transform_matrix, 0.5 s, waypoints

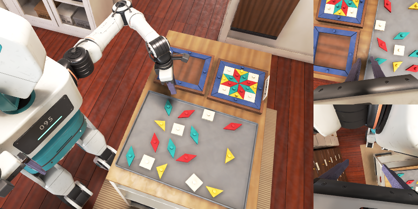R 213 -181 227, 0 0 -100, 0 100 0, 128. L 337 460 88, 21 15 -97, 55 -84 0, 36. Base. Camera 599 -67 936, -28 42 -86, 83 56 1
right matrix: -1.000 0.000 0.001 0.213 0.000 1.000 0.000 -0.181 -0.001 0.000 -1.000 0.227; gripper: 0.128
left matrix: 0.808 0.549 0.215 0.337 0.529 -0.836 0.146 0.460 0.259 -0.004 -0.966 0.088; gripper: 0.036
base: 0.000 0.000 0.000

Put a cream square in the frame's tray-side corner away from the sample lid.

right matrix: -1.000 0.000 0.000 0.213 0.000 1.000 0.000 -0.181 0.000 0.000 -1.000 0.226
left matrix: 0.907 0.345 0.243 0.445 0.332 -0.939 0.093 0.337 0.260 -0.004 -0.965 0.065
